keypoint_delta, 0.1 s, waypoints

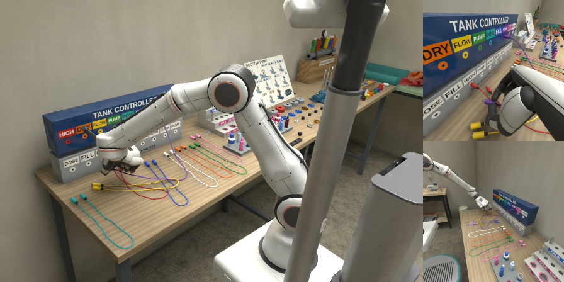R -336 684 1038, -45 86 24, 48 0 88, 0, tips 25 50 155, 26 78 157, 9 64 89, -14 61 80, -31 59 72. Base. Camera 746, 3 46 89, 100 -6 0

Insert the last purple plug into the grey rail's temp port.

R514492521504501510507501508t501512494i502488493m500499500r500500500l501500500 B500500500
